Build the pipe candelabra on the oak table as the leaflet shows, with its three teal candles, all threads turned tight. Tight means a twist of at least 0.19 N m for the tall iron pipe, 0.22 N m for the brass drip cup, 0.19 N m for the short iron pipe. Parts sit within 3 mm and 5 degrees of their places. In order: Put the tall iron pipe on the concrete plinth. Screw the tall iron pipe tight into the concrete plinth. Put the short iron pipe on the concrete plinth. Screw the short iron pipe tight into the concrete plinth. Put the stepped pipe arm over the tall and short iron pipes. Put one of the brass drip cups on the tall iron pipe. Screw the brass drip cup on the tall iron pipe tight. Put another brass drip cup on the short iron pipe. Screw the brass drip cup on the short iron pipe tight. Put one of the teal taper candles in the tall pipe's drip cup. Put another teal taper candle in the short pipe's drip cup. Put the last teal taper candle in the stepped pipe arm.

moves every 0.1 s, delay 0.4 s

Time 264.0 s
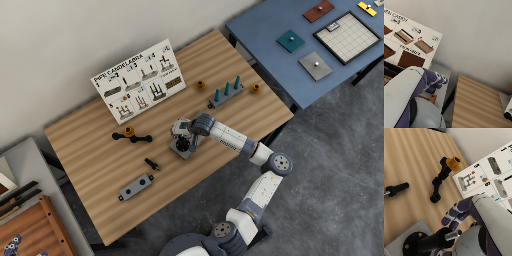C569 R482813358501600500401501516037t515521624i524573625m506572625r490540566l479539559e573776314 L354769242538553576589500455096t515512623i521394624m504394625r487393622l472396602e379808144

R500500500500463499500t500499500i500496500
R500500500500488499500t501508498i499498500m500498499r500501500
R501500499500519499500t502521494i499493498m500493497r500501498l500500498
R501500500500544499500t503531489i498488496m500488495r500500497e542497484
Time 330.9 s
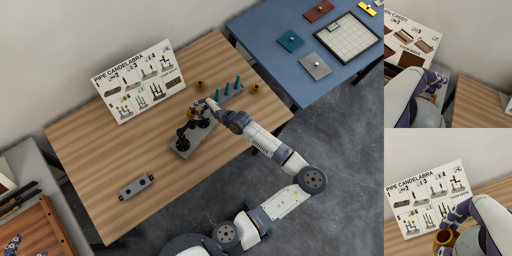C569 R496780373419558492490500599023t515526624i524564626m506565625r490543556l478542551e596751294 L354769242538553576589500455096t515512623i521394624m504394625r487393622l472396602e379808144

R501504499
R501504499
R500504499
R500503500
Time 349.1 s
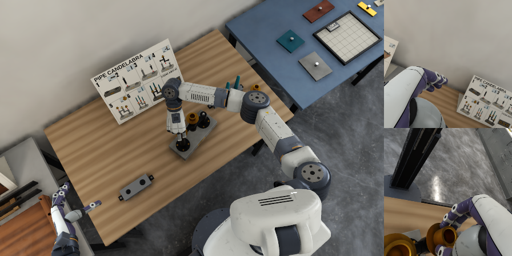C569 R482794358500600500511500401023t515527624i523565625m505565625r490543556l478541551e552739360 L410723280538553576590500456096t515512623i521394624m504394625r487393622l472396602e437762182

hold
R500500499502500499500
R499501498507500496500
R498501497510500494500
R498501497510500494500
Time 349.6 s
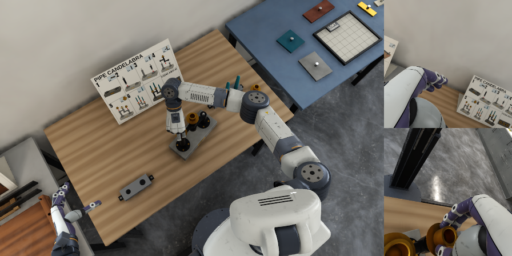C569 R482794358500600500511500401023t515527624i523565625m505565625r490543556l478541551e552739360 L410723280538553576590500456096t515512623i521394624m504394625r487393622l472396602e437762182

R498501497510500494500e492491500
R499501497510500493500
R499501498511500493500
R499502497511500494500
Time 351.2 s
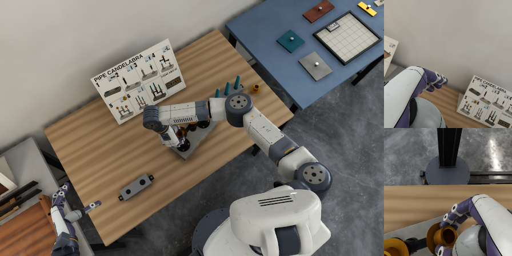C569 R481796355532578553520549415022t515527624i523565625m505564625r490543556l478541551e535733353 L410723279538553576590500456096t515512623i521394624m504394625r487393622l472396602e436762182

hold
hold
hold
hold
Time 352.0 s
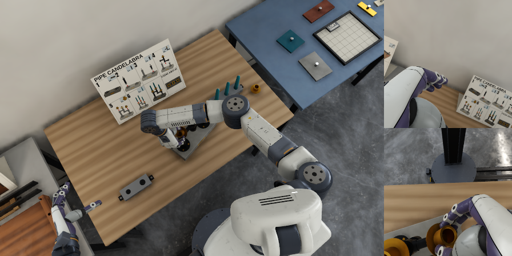C569 R481796355534576555521551417022t515527624i523565625m505564625r490543556l478541551e534733353 L410723279538553576590500456096t515512623i521394624m504394625r487393622l472396602e437762182

hold
R500499499
hold
R501500500500500501500
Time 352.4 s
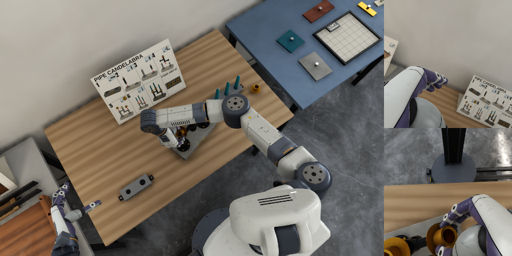C569 R481795356534576555521551417023t514527624i524565625m507565625r490543556l478541551e534732353 L410723280538553576590500456096t515512623i521394624m504394625r487393622l472396602e436762182

R501500501496500503500
R501499502491500505500t503518495i498490497
R502498503488500506500
R502499503488500506500
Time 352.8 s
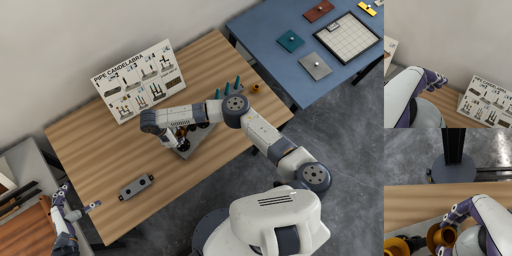C569 R481795355534576555521551417023t514527624i524565625m507565625r490543556l478541551e535732353 L410723280538553576590500456096t515512623i521394624m504394625r487393622l472396602e436762182

R502499503488500506500
R502499503488500506500
R502499503488500507500
R502500503489500506500
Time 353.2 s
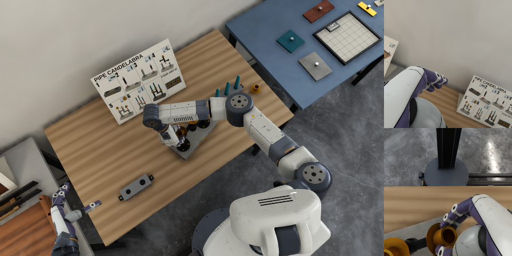C569 R481795356528585544517541411023t515527624i523565625m507565625r490543556l478541551e540734356 L410723280538553576590500456096t515512623i521394624m504394625r487393622l472396602e436762182

R502500503489500506500
R502500503488500506500
R501500503488500506500
R501499504489500506500
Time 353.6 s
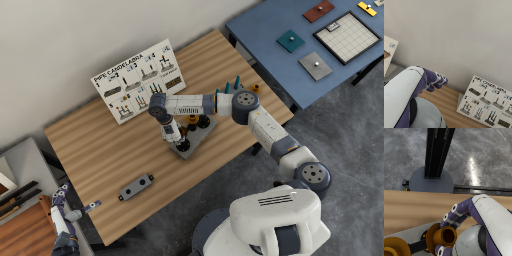C569 R482795357518595527514524404023t515527624i523565625m507565625r490543556l478541551e545736358 L410723280538553576590500456096t515512623i521394624m504394625r487393622l472396602e436762182

R502500504489500506500
R502500503489500506500
R501502501493500504500e504501501
R501504500
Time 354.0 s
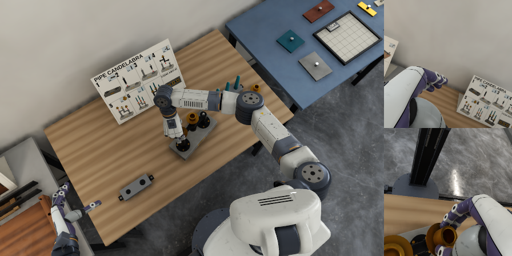C569 R482795357511599511512510401023t515527624i523565625m507565625r490543556l478541551e548738359 L410723280538553576590500456096t515512623i521394624m504394625r487393622l472396602e436762182

R500504500
R500504500
R500505500
R500505500
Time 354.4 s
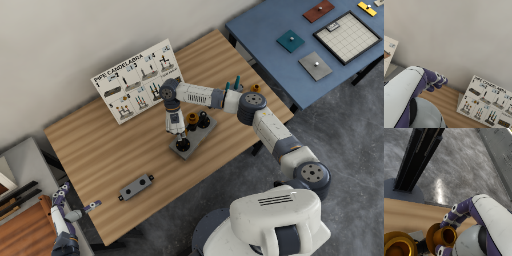C569 R482796358504600499512499401023t515527624i523565625m507565625r490543556l478541551e550739359 L410723280538553576590500456096t515512623i521394624m504394625r487393622l472396602e436762182

hold
hold
R500500500501524502500t503527491i498486495m499488495
R500499499502548503500t504531488i498483494m499486494
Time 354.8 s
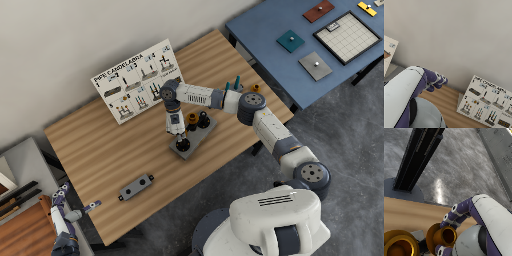C569 R482798358504600499512499401023t515527624i523565625m507565625r490543556l478541551e549740359 L410723280538553576590500456096t515512623i521394624m504394625r487393622l472396602e436762182

R501498500501558503500t503532488m499486494e563514511
R500498500500559502500
R500498500500555501500
R499499500500551501500
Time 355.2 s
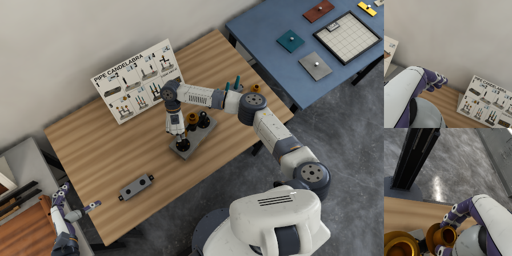C569 R482798358502600500489501401022t515527624i523564625m506564625r490543556l478541551e560743361 L410724279538552576590500456096t515512623i521394624m504394625r487393622l472396602e436762182

R499499499500549501500e534508496
R500498499500547501500e524525485
R499499499500548501500e513544472
R499499499501551500500t506530489e502546469
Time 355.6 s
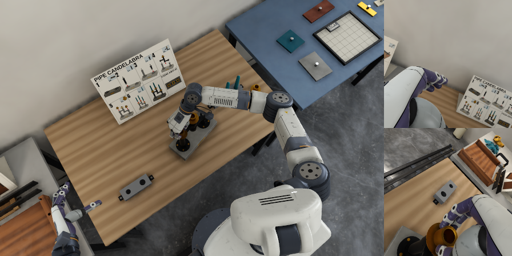C569 R482798358501600500419501441022t514528624i524564625m506564625r490543556l478541551e581747363 L410723280538553576590500456096t515512623i521394624m504394625r487393622l472396602e436762182

R500499499501553500500
R499499500501556500500
R500499500500556500500t505525491i498487496m500488495
R500499499500540500500t502511497i499495498m500495498
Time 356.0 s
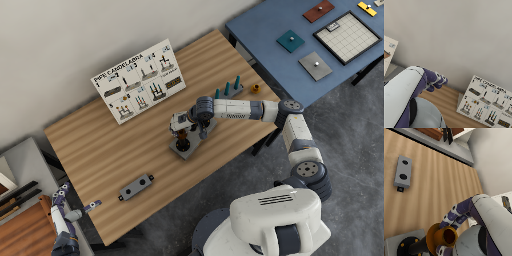C569 R482798358500600499400500508022t513528624i524564625m506565625r490543556l478541551e587761354 L410723280538553576590500456096t515512623i521394624m504394625r487393622l472396602e436762182

R499499499501515499500t499499500i500501500m500501500
R499499499501484499500t500497500i500502500m500503500
R500499499500458499500t500496500i500504500m500504500
R501500500500446500500t501494500i500508500m500507500r500498504l500500502
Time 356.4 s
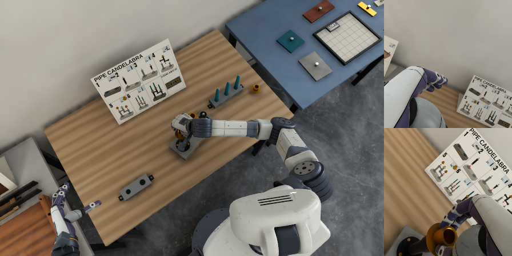C569 R482798358499600499435500576022t514527624i524564625m506565625r490543556l478541551e579772344 L410723280538553576590500456096t515512623i521394624m504394625r487393622l472396602e436762182

R501501501500444500500r500499504l500499503
R501500501500446500500t501498500r500498507l501498506
R500499501499449500500m501501500
R499500500499450500500r500500503l500500503e486478515
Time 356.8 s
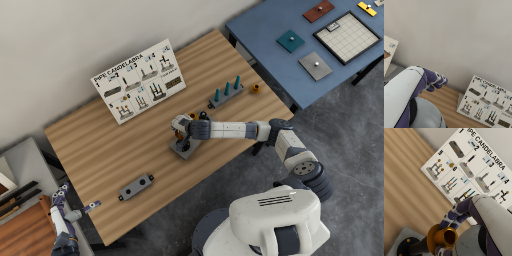C569 R482798357501600500414501552030t514523624i524568625m506569625r490543556l478541551e585766350 L410723279538553576590500456096t515512623i521394624m504394625r487393622l472396602e436762182

R499500500499449500500r500500502l500500502
R500500501499448500500r500500502l500500502
R500500500499445500500
R500500499499443500500t500505500i500496500m500495500r500499502
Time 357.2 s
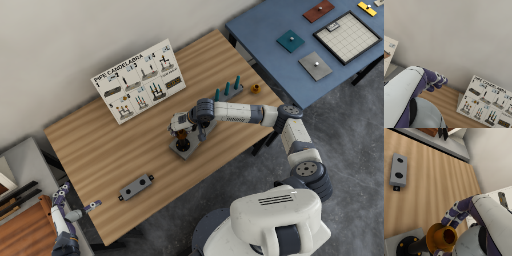C569 R482798358501600501403501477038t514520624i524573625m506574626r490541563l479539557e584755358 L410723280538553576590500456096t515512623i521394624m504394625r487393622l472396602e436762182

R499499499499441500500i500495500m500494500
R499499499499444500500t500505500i500495500m500494500r500500501
R499499499500463499500t500504500i500495500m500496500
R500499499500488499500t500502499i500499500m500498499
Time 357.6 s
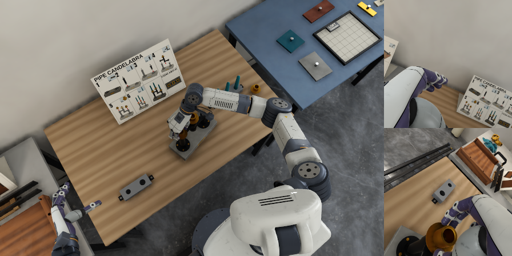C569 R482798358500600501447501415038t515520624i524573625m507574626r490541565l478539559e567750360 L410723280538553576590500456096t515512623i521394624m504394625r487393622l472396602e437762182

R502500500500519499500t501512497i499496499m499495498r500500498l501500499
R502500500500544500500t502521493i498491497m499491496r500500497l501500497e542514508
R502500500500556500500t503525492i498490497m499490496r500500497
R502500499500559500500t505524492i499488497m500490496r500500497l500500497
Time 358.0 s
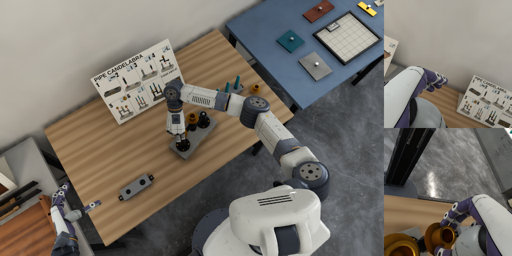C569 R481798358500600500509500400027t515525625i524567625m507566626r490540566l478539559e552745357 L410724280538553576590500456096t515512623i521394624m504394625r487393622l472396602e437762182

R501499498500559500500t506523493r500500497
R501499497499557501500t506521494i499489497r500500497l500500498e545517492
R501500497499555501500t506519495i498491497m500492497r500500497l501501498e532534477
R501500497500554501500t507515496i498494498m500494498r500500497l501501498e517541469
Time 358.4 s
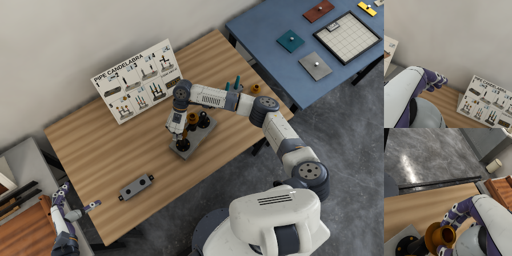C569 R482798358500600501449501414022t512528623i523566625m506564624r490540563l479540557e572751360 L410724280538553576590500456096t515512623i521394624m504394625r487393622l472396602e436762182

R500500497500555500500t507512498i498496499m500496499l500501498
R500500497500556500500t507509498i499496499m500497499r500501498l500500498e497529473
R499500497500557500500t506508498l500501498
R498500497500558500500l500501499
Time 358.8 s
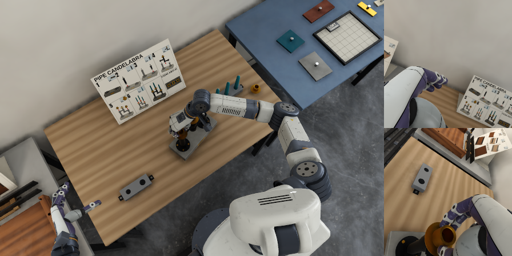C569 R482798358500600500402500479022t512528624i524565625m506564624r490540560l479540554e585763352 L410723280538553576590500456096t515512623i521394624m504394625r487393622l472396602e436762182

R498499497501546500500t502504499i499498499m500498499
R498499497501524500500t500501500i499500500m500500501r500499501l500499501
R498500498501494500500t500498500i500502500m500502500l500499501
R498500498500465500500t500497500i500504500m500504500
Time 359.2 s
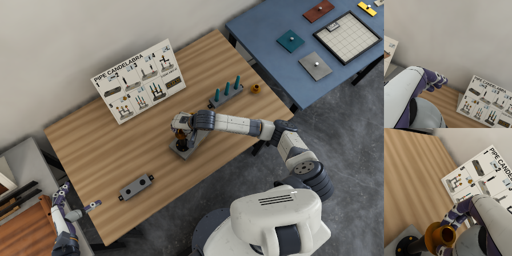C569 R482798358500600499419501558023t514527624i524567625m506564625r491541557l479541551e580775340 L410723280538553576590500456096t515512623i521394624m504394625r487393622l472396602e436762182

R500500499500448499500t501495500i500507500m500506499r500500502l500500502
R501500500500443500500t502495500i500504500m500507500r500500503
R500500501499445501500t502497500m500505500r500499503l501499505
R500499501499446501500m500502500r500500502
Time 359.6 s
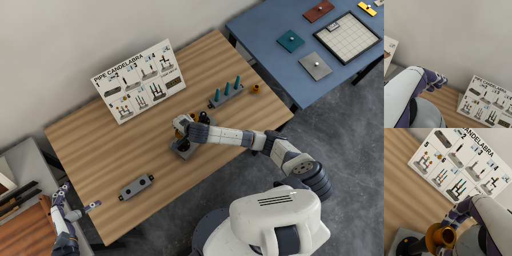C569 R482798358500600500430500571027t513525624i523568625m506567625r491540558l478541552e580775340 L410724279538553576590500456096t515512623i521394624m504394625r487393622l472396602e436762182

R499499501499446500500r500500502l500500503
R499500501499445500500m500499500r500500502l500500502
R499500500499444500500
R500500499499443500500r499500502
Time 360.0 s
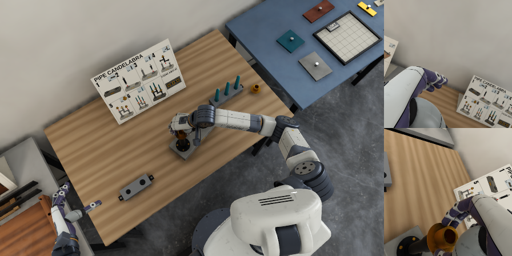C569 R482798357501600500400501498038t515520624i523573625m506574625r491539561l479540556e585763352 L410723280538553576590500456096t515512623i521394624m504394625r487393622l472396602e436762182

R500499500499441500500t500504500i500496500m500496500r499501503l500499501
R499499500499440500500
R499499499500447500500i500496500m500496500
R500499499500468499500t500503500i500496500m500496500
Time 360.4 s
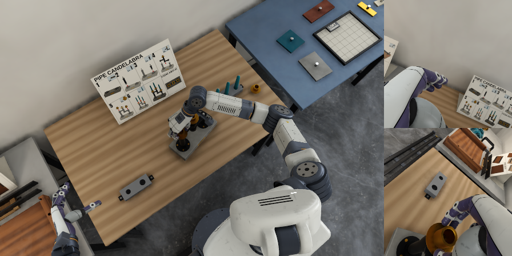C569 R482798358500600501442501419038t515520624i523573625m506573625r490539564l479540559e570756357 L410723280538553576590500456096t515512623i521394624m504394625r487393622l472396602e436762182

R501499500500495499500t500503500m500496500
R501500500500525499500t500500501i500501500m500501500
R502500500500547499500t501509498i500497499m500498499r500500498l500501499
R502501500500557500500t502522494i499491498m500492497r500500497l501500497
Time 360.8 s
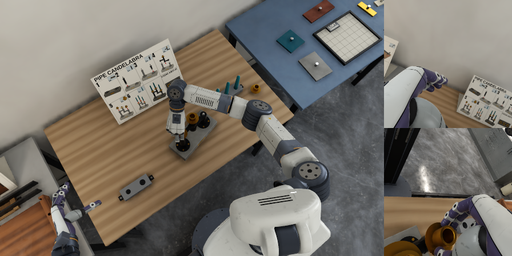C569 R482798358499600500506500400030t515524624i523568625m506569625r490540566l478539559e552748356 L410724280538553576590500456096t515512623i521394624m504394625r487393622l472396602e436762182

R501500500500559500500t503531489i498486496m500487495l501501497
R500500499500558500500t505527490r500500497
R500500498500557501500i498485495m499486495r500500497l501501498
R500500498500555501500t506524492i498486496m499488496l500500498e532523482
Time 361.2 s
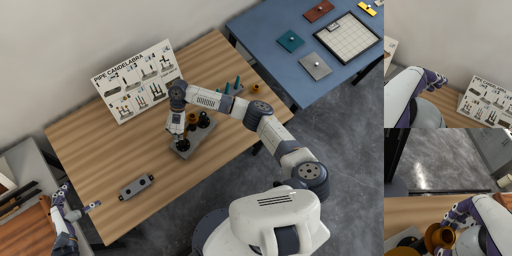C569 R482798358500600501454501411024t514527624i524566625m506566624r490540565l478539558e566755356 L410723280538553576590500456096t515512623i521394624m504394625r487393622l472396602e436762182

R500500498500554501500t505521494i499488497m500490497r500500497l500500498
R499500498500555500500t505518495i499490498m500492498l500500498e508525476
R499500498500556500500t505515496i499492498m500494498r500501497l500501498
R499500498501557500500t504510498i499494499m500496499r500501497l500501498
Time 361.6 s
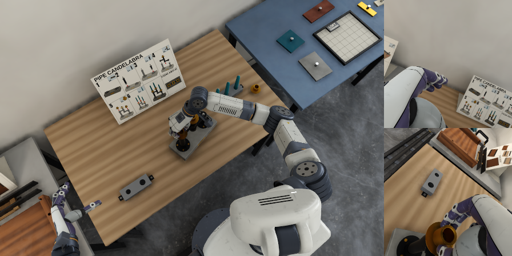C569 R482798358501600500406501465022t513528624i523566625m506565624r490540562l479540555e583763352 L410723280538553576590500456096t515512623i521394624m504394625r487393622l472396602e437762182

R499500498501558500500t504507499i499496499m500497499
R499500498501543500500t501504499i500498499m500499499r500499500
R498500498501519500500t499500500i500501500m500501500r500499502l500499501
Rt500498500i500502500m500502500
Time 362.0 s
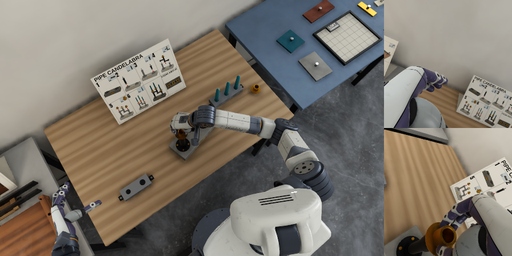C569 R482798358500600499415501552023t514527624i524566625m506565625r490541558l478541553e582773342 L410723280538553576590500456096t515512623i521394624m504394625r487393622l472396602e437762182

Rt501496500i500505500m500504500
Rt502494500i500506500m500506500r500500502l500500502
R500500500t502496500m500506500r500501503l501498503
Rm501503500r500500504l501498503
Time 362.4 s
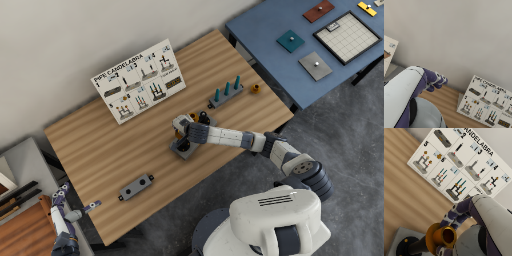C569 R482798358500600500441500580026t512525624i524567625m506567625r490540558l478540553e575778335 L410724280538553576590500456096t515512623i521394624m504394625r487393622l472396602e437762182

Rt501500500r500500504l501499503
Rr500501503
R501500500r500500502
R501500500r500500502l500500501
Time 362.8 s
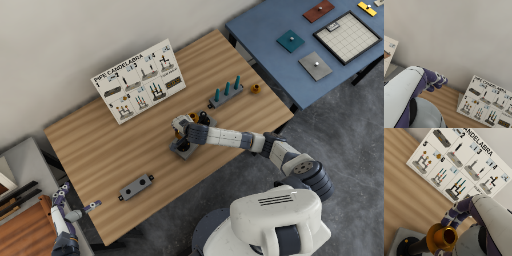C569 R482798358500600500441500580037t514520624i524573625m506573625r490540561l478539555e575778335 L410723280538553576590500456096t515512623i521394624m504394625r487393622l472396602e437762182

Rl500500501
Rl500500501
Rl500501501
R500500500500493500500
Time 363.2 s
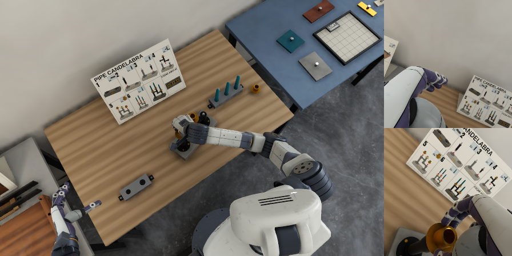C569 R482798358500600500441500580038t515520624i524573625m507573625r490540566l479538558e575778335 L410723280538553576590500456096t515512623i521394624m504394625r487393622l472396602e437762182

R500500500500471500500
R500500500500452500500
R501500501499444500500
R501500501499444500500
R500499501499445501500
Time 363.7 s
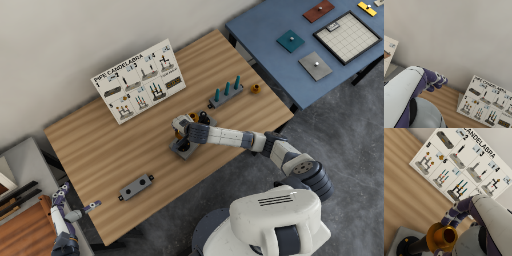C569 R482798357501600500427500568038t515520624i524573625m507573625r490540566l479539559e579776338 L410724279538553576590500456096t515512623i521394624m504394625r487393622l472396602e437762182

R499499500499445501500
R499499500499445501500e476483515
R499499500499444501500
R499499500499443500500
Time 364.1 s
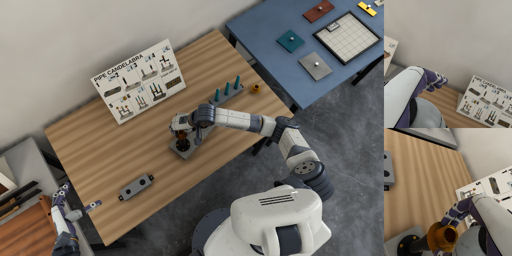C569 R483798358501600501400501494038t515520624i524573625m507573625r490540566l479539559e585765350 L410723280538553576590500456096t515512623i521394624m504394625r487393622l472396602e437762182

R499499500499442500500t500503500i500496500m500497500
R499500500499441500500t500505500i500495500m500496500
R499500499500442499500i500495500m500496500
R499499499500460499500t500504500i500496500m500496500
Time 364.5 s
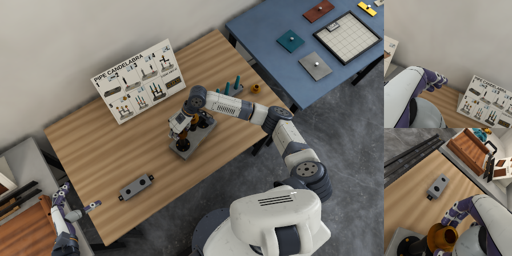C569 R482798358500600501445501416037t515520624i524573625m507573625r490540566l479539559e572758356 L410723280538553576590500456096t515512623i521394624m504394625r487393622l472396602e437762182

R500498499500485499500t500504500m500496500
R501499500500516499500t501506499i499498500m500498500r500500499
R501501500500542500500t501515496i499494498m499495498r500500497l500500498
R502501500500555500500t502521494i498491497m499494497l501500497
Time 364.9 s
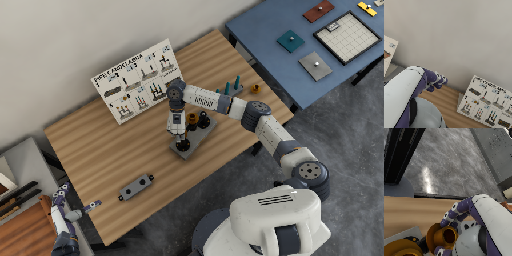C569 R482798358499600500507500400029t515524624i524567625m507569625r490540566l479539559e552749355 L410724280538553576590500456096t515512623i521394624m504394625r487393622l472396602e436762182

R502500499500558500500m500494497r500500497
R501499499500559500500t505522494i498488497m500491497r500500497l501501498e553518496
R500499499500557500500r500500497l501500498
R500500498500557501500t505519494r500500497l500500498e535522484
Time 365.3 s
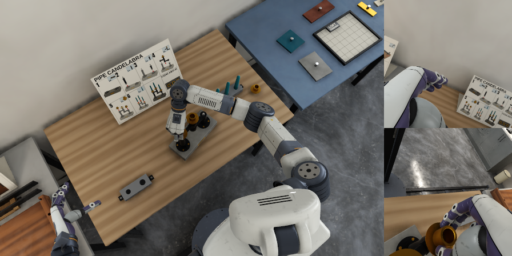C569 R482798358500600500461500408023t513527624i524566625m506566624r490540564l479539558e564755356 L410723280538553576590500456096t515512623i521394624m504394625r487393622l472396602e437762182

R500500498500557501500t505517495i499490497m500493498r500500497l500500498e523529475
R500500499500557501500t504513497i499492498m500495499l500500498
R500500499500558500500t504510497i499493498m500496498r500501497l500501498
R500500499501560500500t504508498i499494499m500497499l500501498e483529468
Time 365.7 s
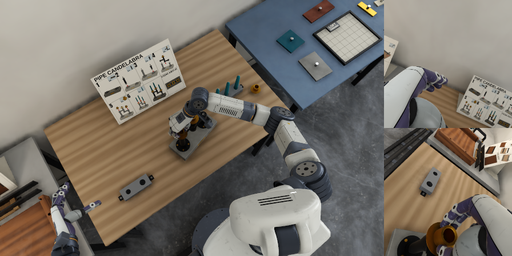C569 R482798358501600500405501469022t513528624i524566625m506565624r491540560l479540555e582763352 L410723280538553576590500456096t515512623i521394624m504394625r487393622l472396602e437762182

R499500499501559500500t504506499i499495499m500497499
R500499499501545500500t501503500i499498500m500499500r500500501
R500499499501521500500t499500500i500500499m500500501r500499501l500499501
R500500499501491500500t499498500i500502500m500502500
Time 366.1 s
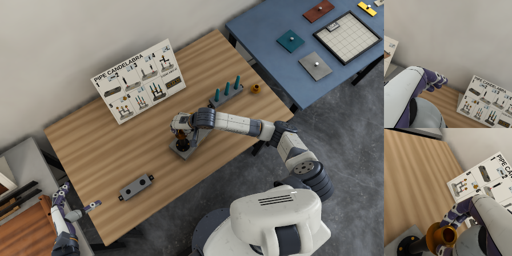C569 R482798358501600499414501550023t514528624i524566626m506566625r491541557l479541552e582775340 L410723280538553576590500456096t515512623i521394624m504394625r487393622l472396602e437762182

R500500500500463500500t500496500i500504500m500504500
R501500500500446500500t501494500i500506500m500506499r500500502l500500502
R501500501500442500500m500506500r500500504l500499503
R500500501499442500500m500502500r500499504
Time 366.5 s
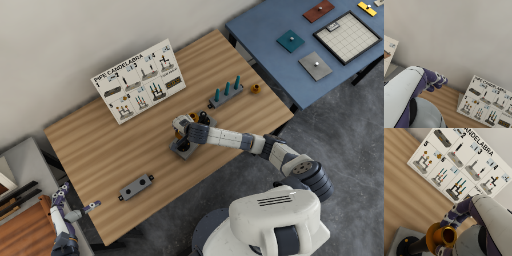C569 R482798357500600500434500575026t513526624i524567625m506568626r491540558l478540552e577779335 L410724279538553576590500456096t515512623i521394624m504394625r487393622l472396602e436762182

R499499501499442500500r499501504
R499499501499443501500t501500500r499501504l501500502
R499499500499442501500
R499499500499441501500r500500502
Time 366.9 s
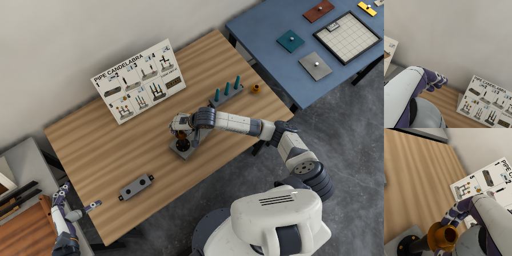C569 R483799357501600500400501503038t514521624i524573625m506574625r491540561l478539555e585768348 L410723280538553576590500456096t515512623i521394624m504394625r487393622l472396602e437762182

R499499500499440500500l500500502
R499500499499440500500t500505500i500495500m500495500r500500501l500500503
R499499499499440500500l500500502
R499499499500453499500t500505500i500495500m500495500
